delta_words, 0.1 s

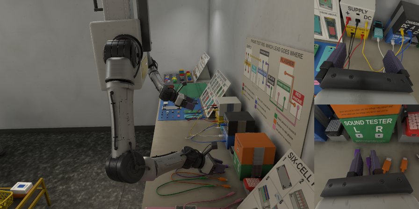R 246 643 815, 88 44 16, 17 1 -99, 22. L 182 513 1264, 90 43 -6, -7 0 -100, 94. Base. Camera 681, -2 37 93, 100 6 0

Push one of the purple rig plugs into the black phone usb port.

R down 11 tipaway 0 close 1 L right 0 B500500500
